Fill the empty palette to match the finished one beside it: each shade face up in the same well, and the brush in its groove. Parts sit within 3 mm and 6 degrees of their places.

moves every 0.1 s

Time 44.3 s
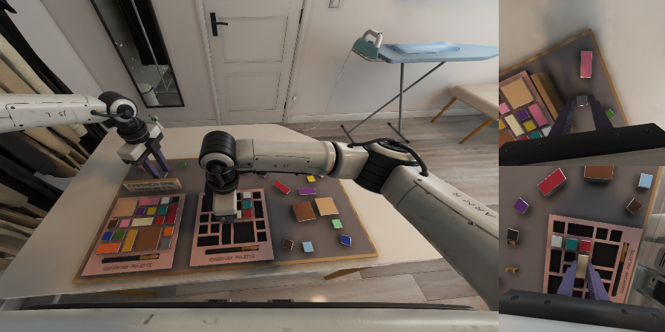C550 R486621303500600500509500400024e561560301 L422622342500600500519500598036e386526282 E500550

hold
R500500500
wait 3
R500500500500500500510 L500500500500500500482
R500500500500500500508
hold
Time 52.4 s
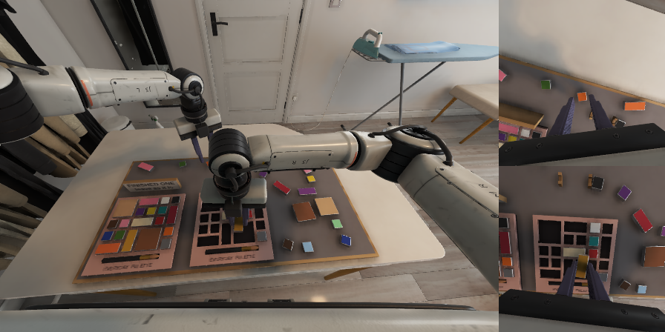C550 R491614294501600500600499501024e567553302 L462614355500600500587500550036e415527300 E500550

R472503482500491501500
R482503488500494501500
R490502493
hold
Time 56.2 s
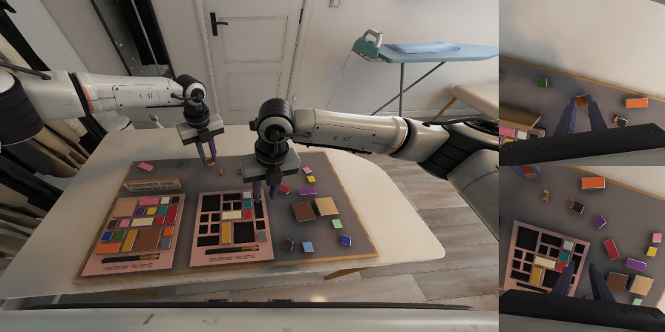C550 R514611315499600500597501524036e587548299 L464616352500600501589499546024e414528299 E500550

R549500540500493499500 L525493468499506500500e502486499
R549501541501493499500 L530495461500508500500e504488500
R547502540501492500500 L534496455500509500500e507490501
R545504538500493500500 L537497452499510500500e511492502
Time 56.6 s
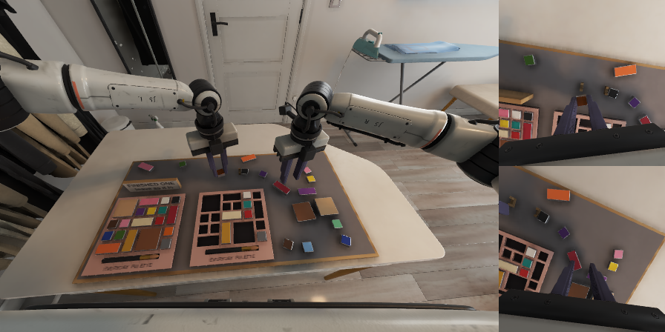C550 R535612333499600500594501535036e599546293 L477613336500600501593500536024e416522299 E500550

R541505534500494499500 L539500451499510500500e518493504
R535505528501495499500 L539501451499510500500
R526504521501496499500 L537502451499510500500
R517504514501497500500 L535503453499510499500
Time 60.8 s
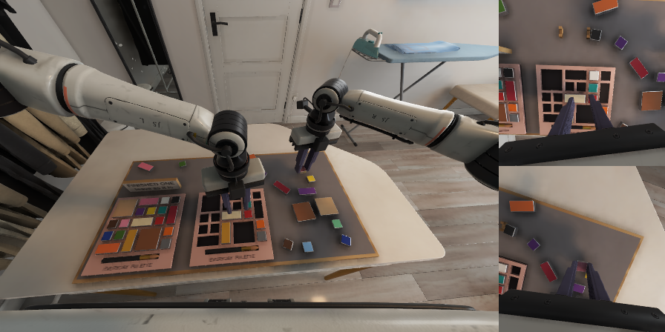C550 R544615342500600500598500520024e600547293 L489612306500600500596500529036e419518299 E500550

R453495472500533500500 L444496529500483500500
R448497470500537500500 L443493529500483501500
R445498469500538501500 L443490530500483501500
R444499468500539501500 L444493530500483501500
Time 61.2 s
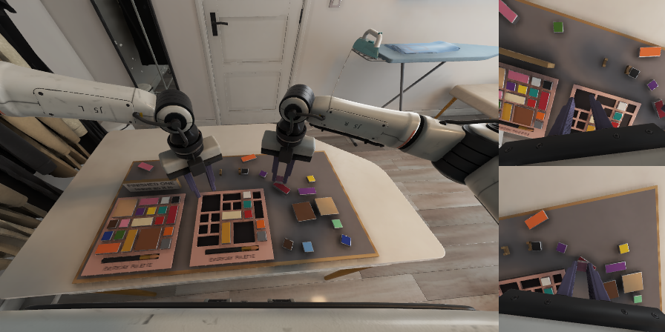C550 R522613329501600500595500468024e590549298 L464609319501600500585500553036e399517290 E500550

R445500468499539501500 L444497529500483501500e472502480
R445501468499539501500 L444500530501483501500e476504482
R445502468500539500500e454513506 L443500530501483501500e480505484
R447503469500538500500 L443501529500483501500e485504487
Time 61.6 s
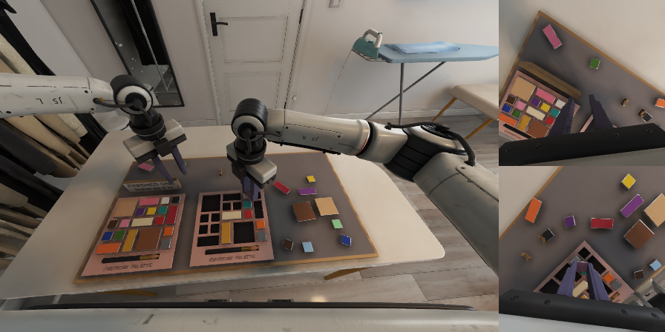C550 R498614315501600500561499421024e571553302 L439608332500600500569500573036e387519281 E500550

R450504471500536501500 L444500530500483500500
R457504476500530501500 L446499529500484500500
R465503480500525501500 L449501526500485501500
R476502486500518501500 L457506523501487501500
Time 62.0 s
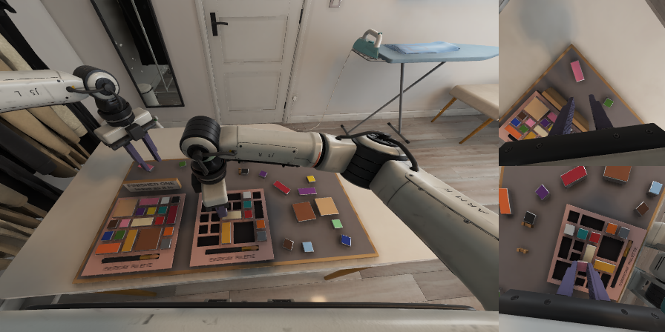C550 R479615304500600500519500402024e553557301 L415608344501600499549500587036e384522279 E500550

R486502491500511500500 L465510519501489501500
R493502496500505500500 L476512514501492501500
L486513509501495501500
L493508504
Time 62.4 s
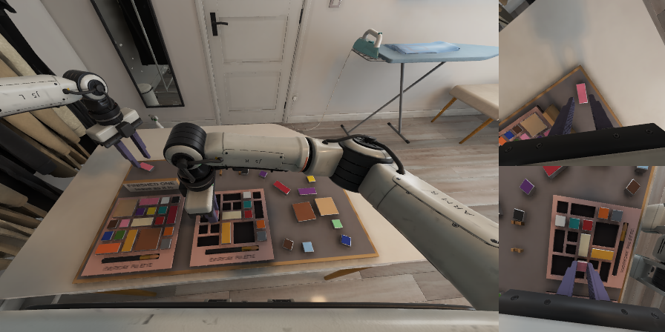C550 R474616301500600500508500400024e549558300 L403613350501600500537500593036e385526280 E500550

hold
hold
hold
hold
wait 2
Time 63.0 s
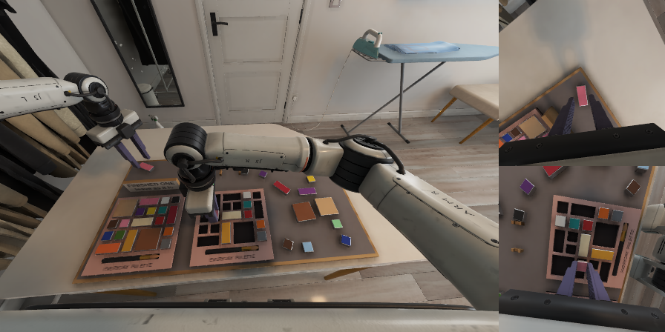C550 R474616301500600500509500400024e549558300 L403614350500600500537500593036e385527280 E500550

R500503501 L500507501
R500506501 L499513502
R500507501 L499515502
R500507500 L499514501
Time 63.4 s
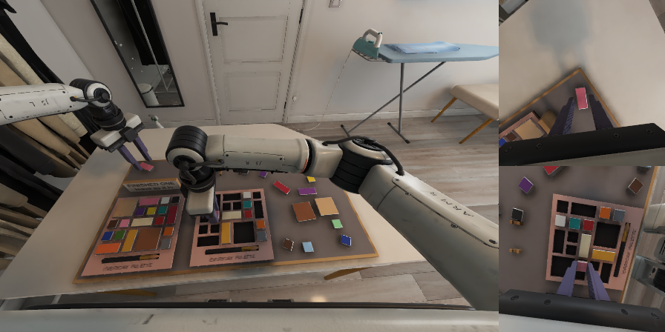C550 R474618302500600500509500400024e549558300 L402618351500600500537500593036e385529281 E500550

R500507500 L500510500e502501502
R500507500 L500506500
L500502500
hold
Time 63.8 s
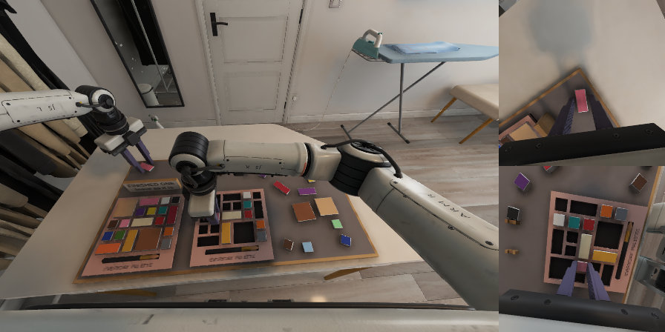C550 R474621302500600500509500400024e549560300 L402622351500600500537500593036e386529282 E500550

R500500500
hold
R500500500500500500510 L500500500500500500482
R500500500500500500508
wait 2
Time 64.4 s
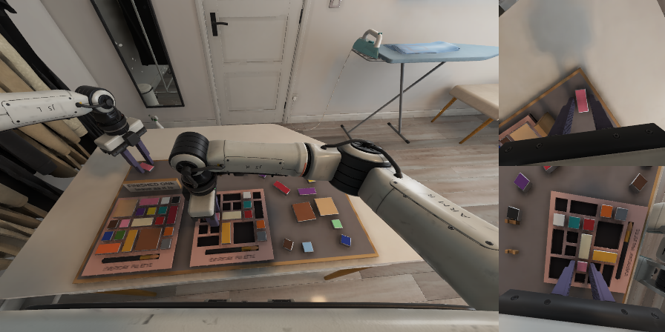C550 R474621302500600500509500400033e549560300 L402622351500600500537500593028e386529282 E500550

hold
hold
R500499500 L501498500
R500494500 L506486498500499500493
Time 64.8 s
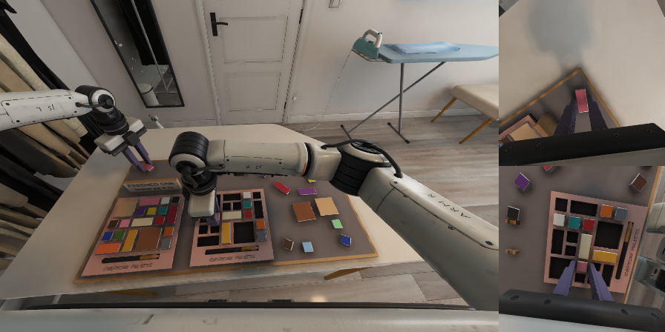C550 R474620302500600500509500400032e549560300 L403621351500600500537500593024e386529282 E500550

R501488500 L512474495500498500500
R505484498500501500500 L522472491500496500500
R511484496500503500504 L532476487499494500500
R520487493500506500500e520490505 L543482484499493500500
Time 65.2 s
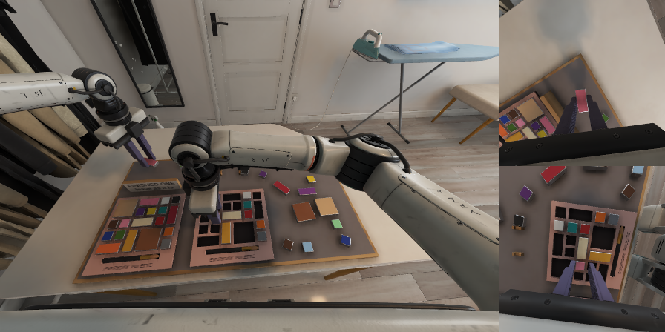C550 R478614300500600500505500400032e551557301 L414610347500600500530500595024e385523280 E500550

R529492489500508500500e529490505 L551487481499493500500
R539495486500510500500 L555493478500492499500e511487507
R545496483500513500500e543494500 L558497477500491499500
R550498481499514499500e548488498 L558500477499490499500
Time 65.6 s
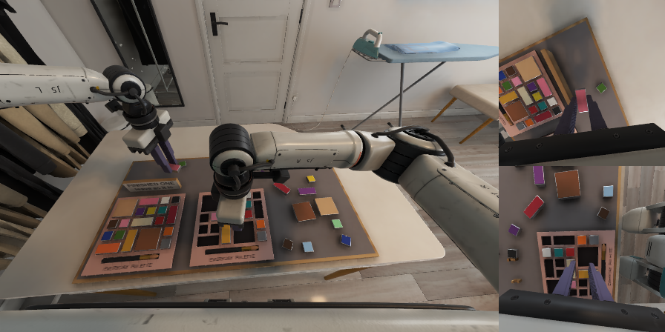C550 R495611294499600501488501401033e567554302 L439607337499600500517500598024e390517283 E500550

R552500481499514499500e549495492 L559500477499490499500
R551502482499514499500e549502487 L559500477500491499500
R548504482499513499500 L559501477500491500500
R541505484499512499500 L556505478500491500500
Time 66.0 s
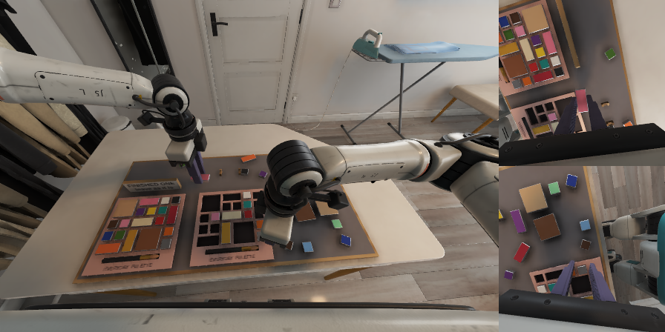C550 R517612286499600501469500405036e589553297 L464607327499600500503500600024e402514291 E500550

R534506487499510499500 L552510480500492499500
R524506491499506499500 L545513483500493499500
R515504495500504499500 L537513485500494499500
R507502498 L526513490500496499500
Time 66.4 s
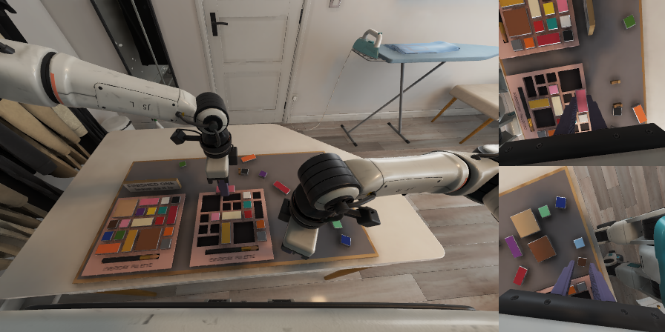C550 R526614283500600501460500408036e600554291 L483613320499600500493500600024e416515298 E500550

R502501499 L516512494500497499500
R500501500499500500500 L507508497
hold
L500500500
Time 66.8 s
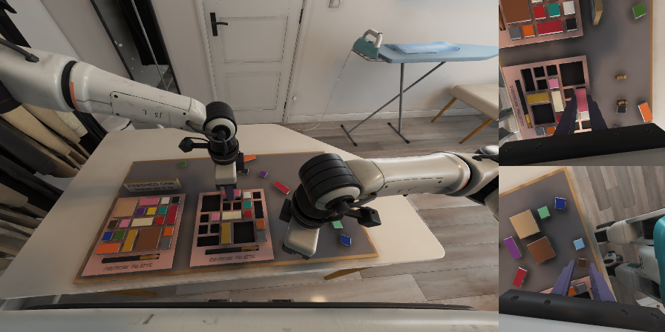C550 R526614283500600500460500408036e601554291 L486616319500600500491500600024e420517299 E500550

hold
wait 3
R499506500500501500500 L500503500
R499513500500502500500 L501507501
R499515500 L501508501
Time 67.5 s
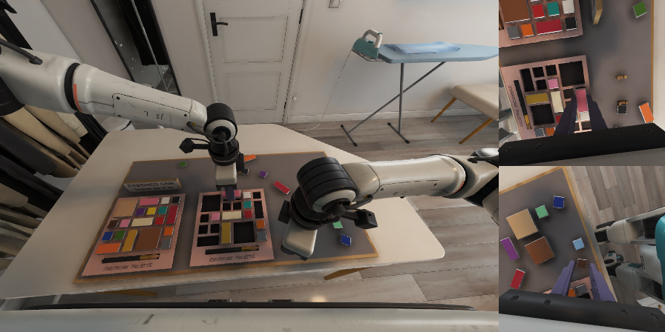C550 R526617283500600500459500409036e601556290 L486617319500600500491500600024e420518299 E500550

R500514500 L500506500
R500510500 L499506500
R500506500 L500507500e503501501
L500505500
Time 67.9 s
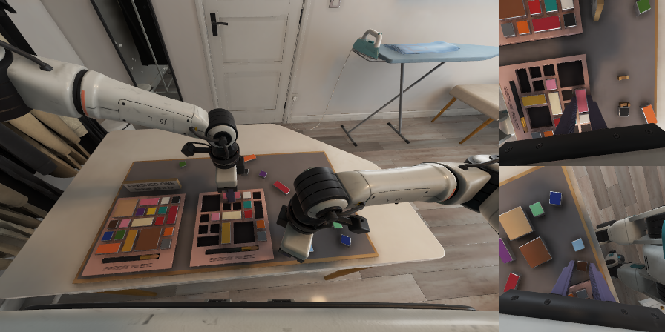C550 R526622283500600500458500409036e601558289 L486620319500600500491500600024e421519300 E500550

hold
hold
R500500500500500500482 L500500500500500500510
L500500500500500500508
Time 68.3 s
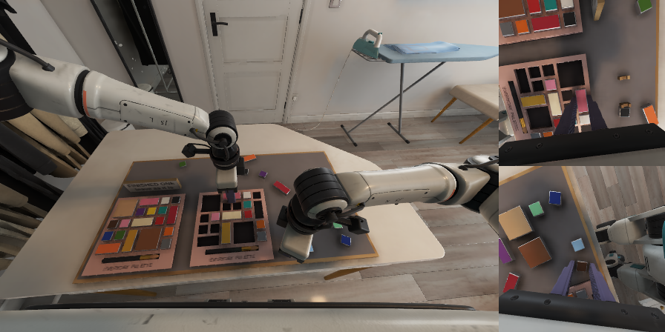C550 R526622283500600500458500409035e601558289 L486621319500600500491500600024e421519300 E500550

hold
hold
hold
R500500500500500500492
L500497500
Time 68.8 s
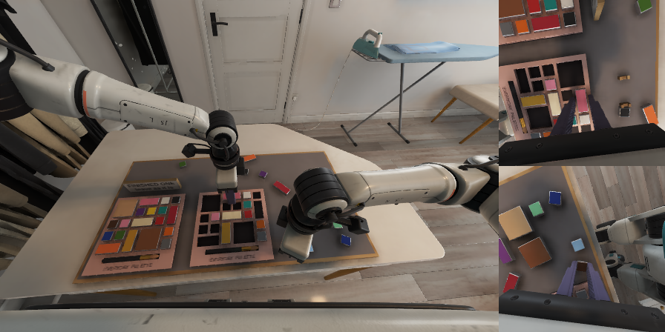C550 R526622283500600500458500409024e601558289 L486621319500600500491500600032e421519300 E500550

L500491500
L497489500500502500500
L492493499500504500500
L483494499500508500504
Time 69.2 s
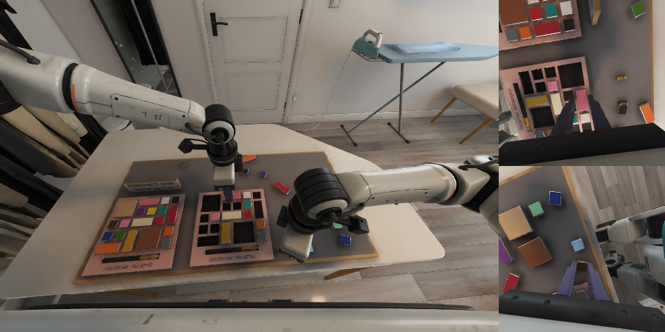C550 R526622283500600500458500409024e601558289 L484617319500600500494500600032e419517299 E500550

L473492498500513500500
R497493501501499500500 L463490497500518500500
R491481503501498500500 L454488496499522500500
R482479506500496500500 L447487496499525501500e455495473
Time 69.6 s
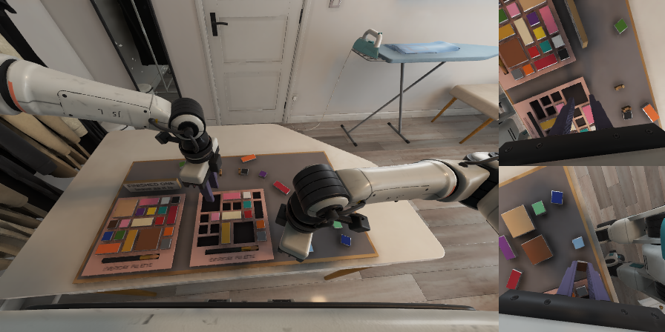C550 R524618283500600501460500409024e599557291 L468613318501600500520500598036e404516292 E500550

R472486509499493499500 L444487495500527501500e455496468
R461493511499490500500 L442488495500529501500e455500464
R451495515500488500500 L441489495499529500500e458504461
R445497517501486501500 L441491495499528501500
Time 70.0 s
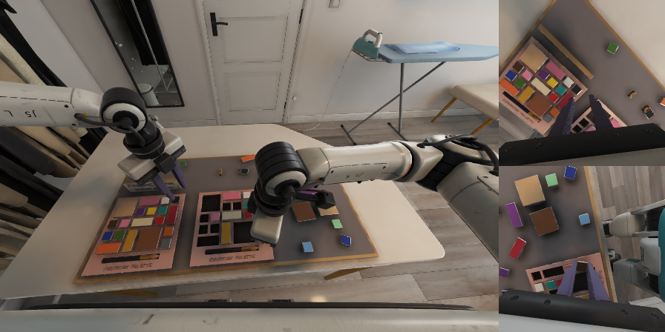C550 R508614288501600499473499404024e581554299 L443607315501600500559499581036e384515276 E500550

R441498518501485501500 L442492495500528501500
R441501518501485501500 L443493496500528501500
R442503518501486501500 L445494496499527501500e476521463
R448504516501488501500 L450496496499524501500e483518469
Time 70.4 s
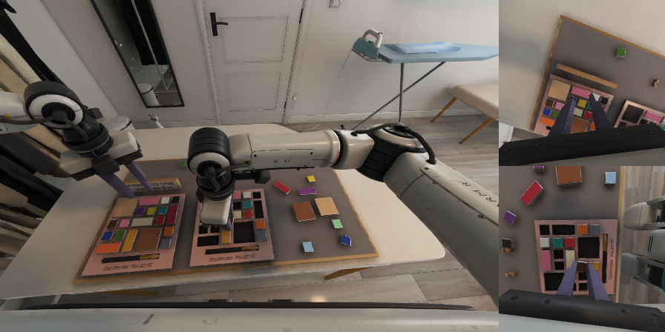C550 R483614296501600499495499400024e556552303 L419604313501600500587499550036e370523257 E500550

R456504514501489501500 L458498497500520501500
R467504511501492502500 L469499498500515501500
R479503508501495502500 L479500498500510501500
R489503505501497501500 L488500500500506501500
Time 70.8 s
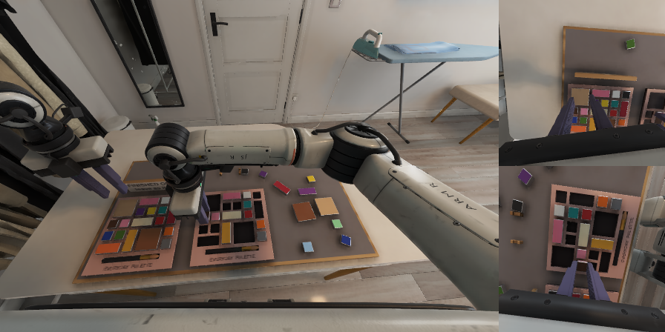C550 R468615300500600500507500400024e543551301 L405603312501600500596499528036e366527248 E500550

hold
R499500501
R500500500
hold
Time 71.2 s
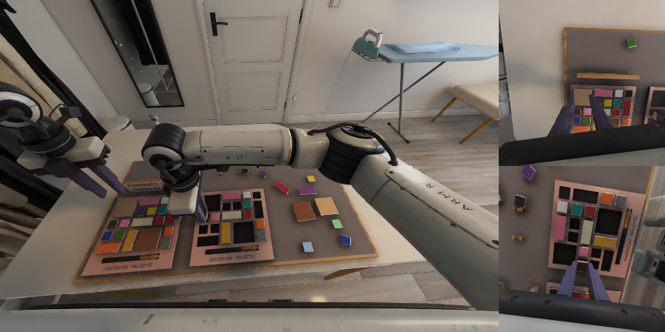C550 R466615301500600500508500400024e541551300 L403603312500600500597500526036e366527247 E500550

hold
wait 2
R500503500
R500507500
R500508500
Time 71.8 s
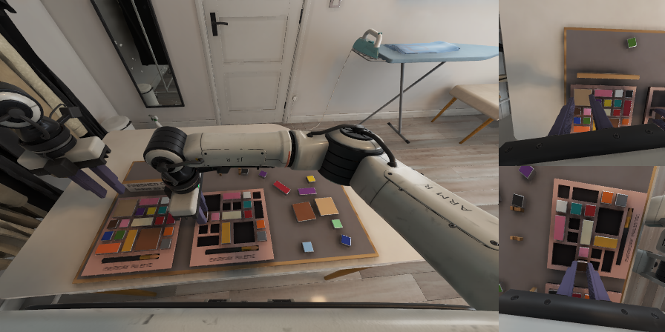C550 R466617301500600500508500400024e541552300 L403603312500600500597500526036e366527247 E500550

R500506500
R500506500
R500507500
hold
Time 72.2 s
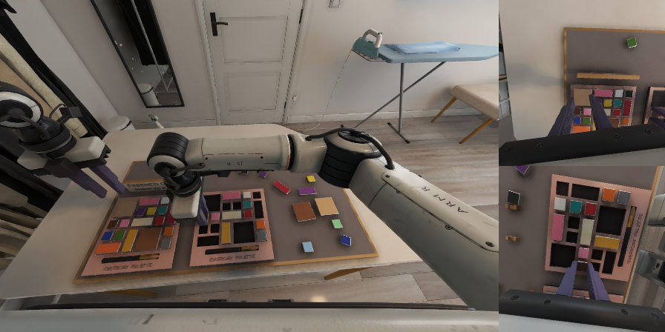C550 R466620301500600500508500400024e541553300 L403603312500600500597500526036e366527247 E500550

hold
R500500500
hold
R500500500500500500510
R500500500500500500508
hold
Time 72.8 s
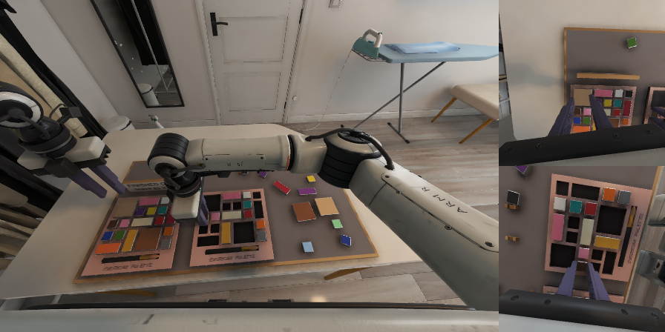C550 R466620301500600500508500400034e542553300 L403603312500600500597500526036e366527248 E500550

hold
R500499500
R500494500
R501490500
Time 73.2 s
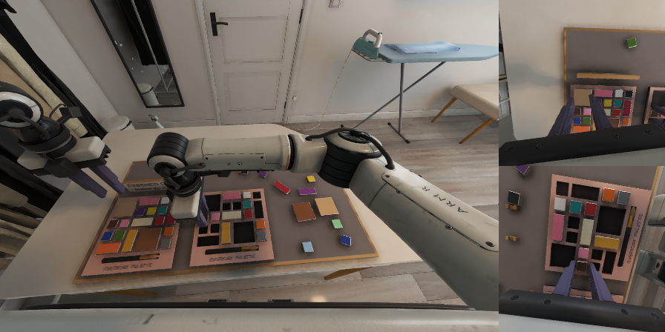C550 R466619301500600500508500400032e542553300 L403603312500600500597500526036e366527247 E500550

R506491501 L505500501500499500500
R512495501500500500537 L512500503500497500500
R522495502 L523501506500495501500
R531492503 L533502509500493500500
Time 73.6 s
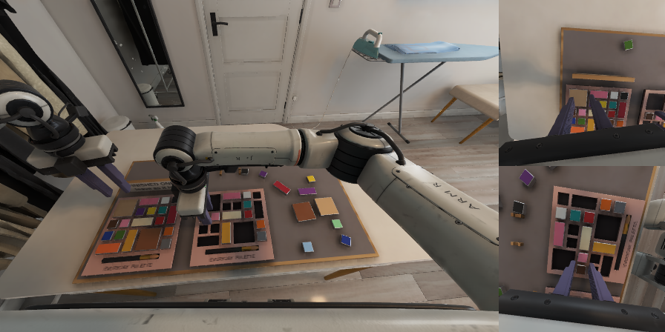C550 R472616301500600501508501400032e547551302 L409603313500600500595500530036e367526252 E500550

R541490504 L543502512500491500500e517487535
R548488504 L549503514500489500500e523483540
R553488504 L555504516500488500500
R556489504 L558505516500487499500
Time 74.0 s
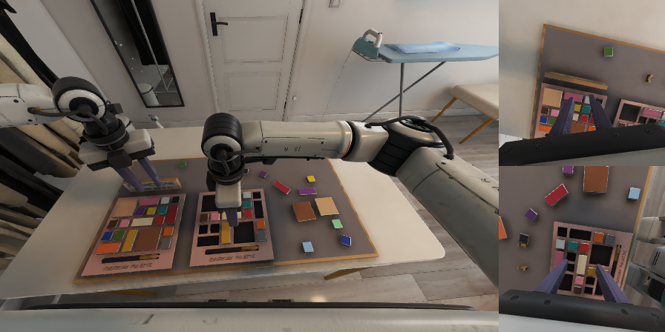C550 R492611303499600501508501400069e567549303 L430605320499600500590501545036e377519270 E500550

R557489505 L559506516501487499500
R557490504 L558505517501487499500
R557491504 L559505517500487499500e545496537
R557492505 L559506516500487499500e548497533
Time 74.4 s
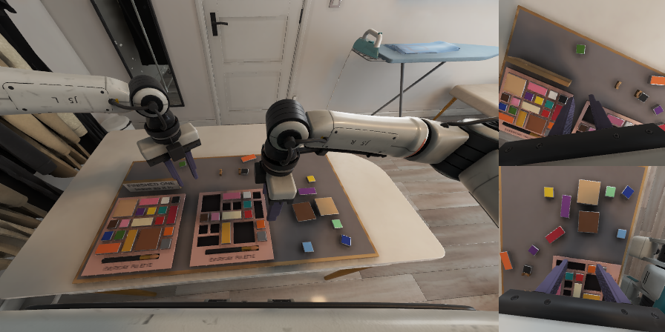C550 R517607305499600501508501400069e592547297 L456607327500600499579501561036e396518288 E500550

R557493505 L559507516501487500500
R556494505 L558506517501487500500
R554495504 L558506517501487499500
R551497504 L557507517501487499500
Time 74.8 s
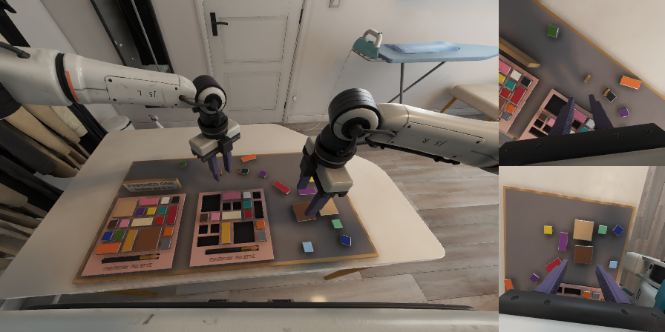C550 R541604307499600501508501400069e613544284 L481610334499600499565501576036e419520300 E500550

R544498503 L555507516501488499500
R536499503 L552506515501488499500
R525499502 L545505514501490499500
R515500501 L536504511501492500500
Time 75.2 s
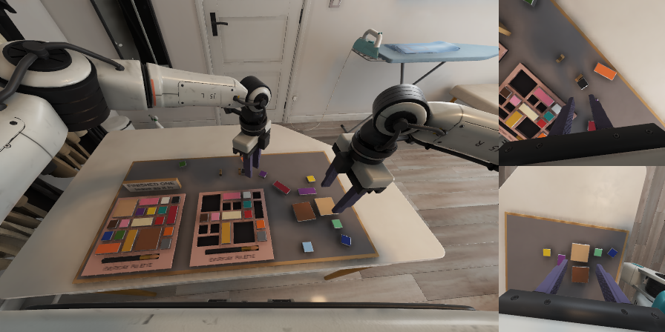C550 R557603309499600500508500400069e623543272 L504613340500600499551501586036e442526303 E500550

R507500501 L524503508501494500500
L515502506501497499500
R500500500 L507501504501499499500
hold
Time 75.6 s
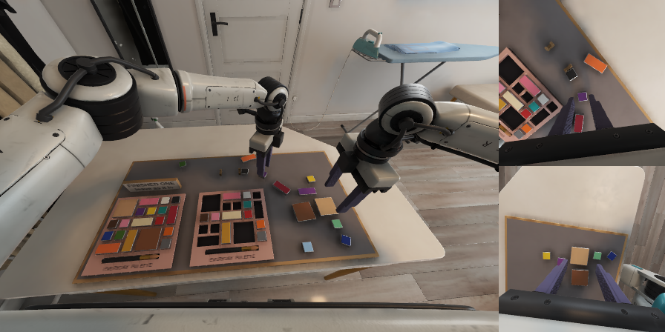C550 R559603309500600500508500400069e624543271 L512614342500600499546501589036e451529303 E500550

hold
hold
hold
hold
hold
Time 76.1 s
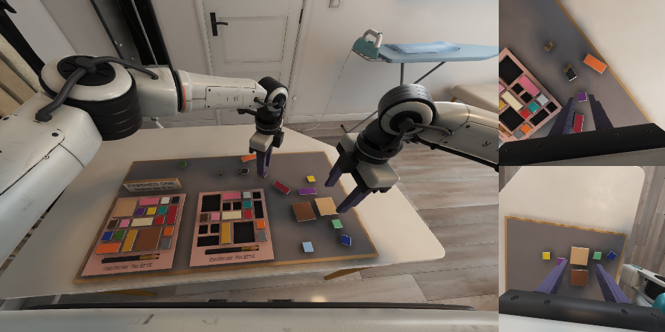C550 R559603309500600500508500400069e624543271 L512614343500600500546500589036e451529303 E500550

L500507500500501500500
L500513501500502500500
L500515500
L500514500e505503500
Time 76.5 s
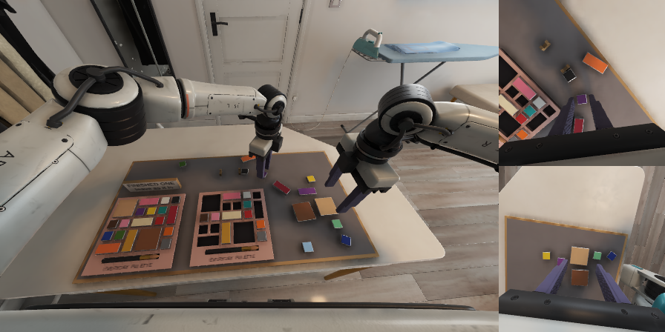C550 R559603309500600500508500400069e624543271 L512619343500600500547500588036e451531303 E500550

L500510500e505501500
L501506500e501503500
L500503500
hold
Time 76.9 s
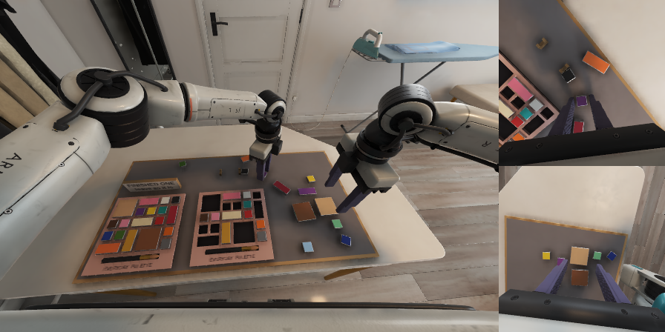C550 R559603309500600500508500400069e624543271 L512622343500600500547500588036e452532303 E500550

hold
hold
L500500500500500500483
hold
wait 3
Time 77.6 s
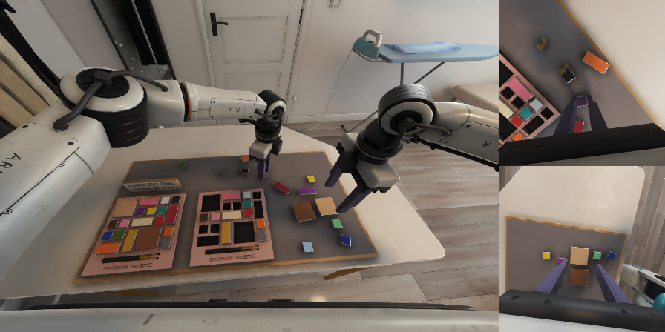C550 R559603309500600500508500400069e624543271 L512622343500600500547500588024e452532303 E500550

hold
L498494498500502500500
L494482494500506500493
L488478488500511500504
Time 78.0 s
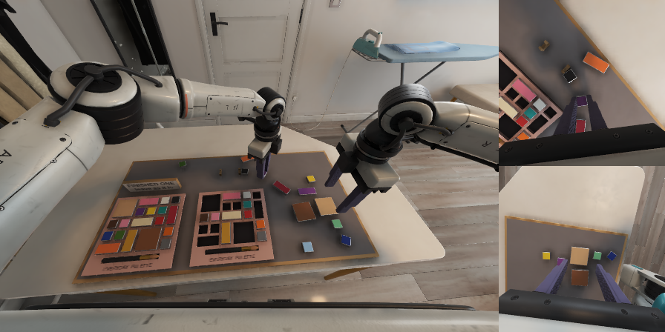C550 R559603309500600500508500400069e624543271 L511618342500600500551500586024e450529303 E500550

L481485480500517501500
R498501500500499500500 L475493472499524501500
R493502499 L469496466499530500500
R485506498500498500500 L465499463499533500500
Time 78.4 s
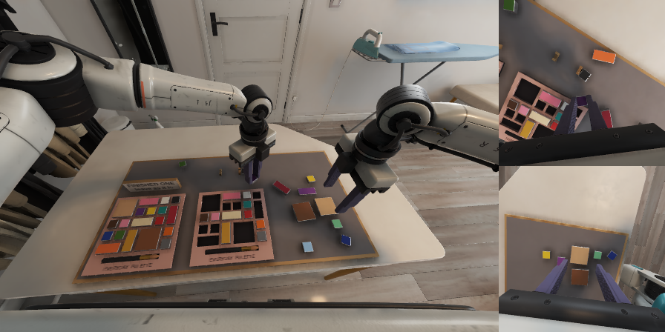C550 R558604309500600500509500400069e623543272 L501614330500600501577499564024e434522303 E500550

R477512497500497500500 L463501461499534500500
R473517497500496500500 L466503464499531501500
R471519497500496500500 L471504469499527501500
R475518497500497500500 L478505476499521501500e479496493
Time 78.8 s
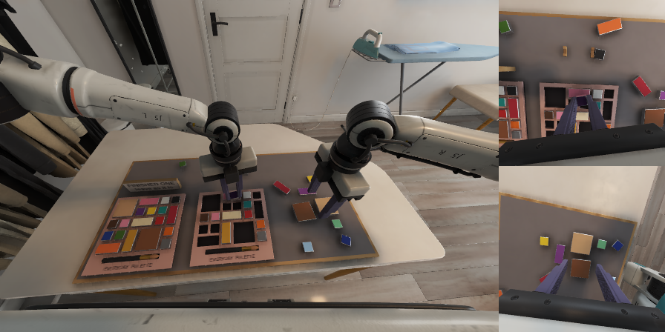C550 R547610307500600500514500401069e616547280 L486614315501600501598499522024e417520299 E500550

R482513498500498500500 L486504484499514501500
R490508499 L493502492499507501500
L497501497
hold
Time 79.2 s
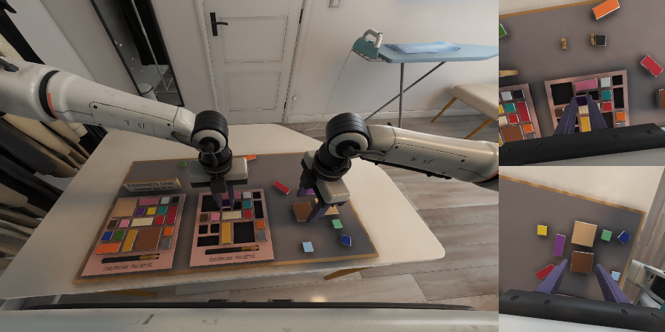C550 R541614307500600500516500401069e612550283 L482615310500600500600500509024e414519298 E500550

L500500500500500500500
L500500500
hold
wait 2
R500506500 L500503501
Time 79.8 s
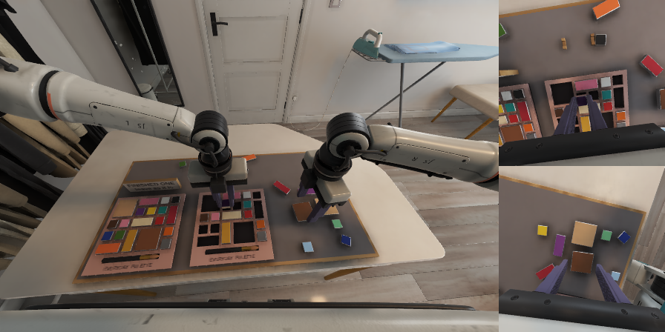C550 R541614307500600500516500401069e613550283 L482616310500600500600500509024e414519298 E500550

R500512500 L499507501
R500514500 L500508500
R500513500 L500506500
R500510499 L500506500
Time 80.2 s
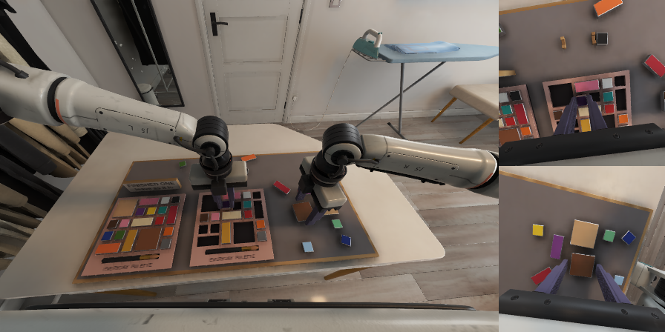C550 R542620307500600500516500401069e613552282 L482619310500600500600500509024e414521298 E500550

R500506500 L500507500
L500505500
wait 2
R500500500500500500482 L500500500500500500510
L500500500500500500508
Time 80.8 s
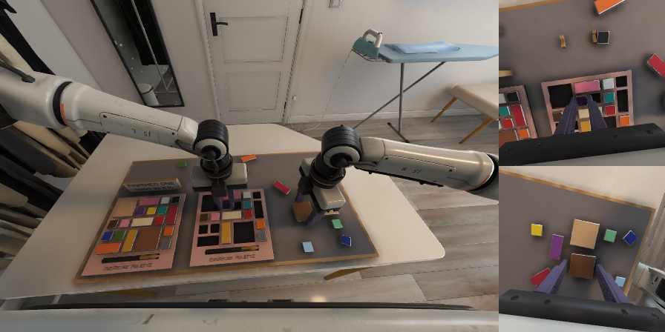C550 R542621307500600500516500401069e613553282 L482620310500600500600500509024e415522299 E500550

hold
hold
hold
hold
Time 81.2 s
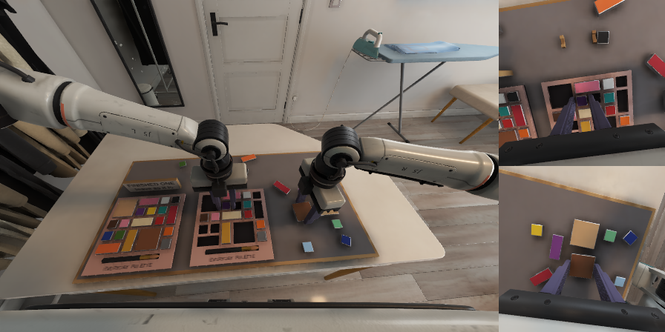C550 R542621307500600500516500401057e613553282 L482620310500600500600500509032e415522299 E500550

R497493499500497500493 L500497500
R493482497500494500500 L500491500
R486479495500487500500 L497486501500498500500
R479486493500480500500 L493484503500495500500
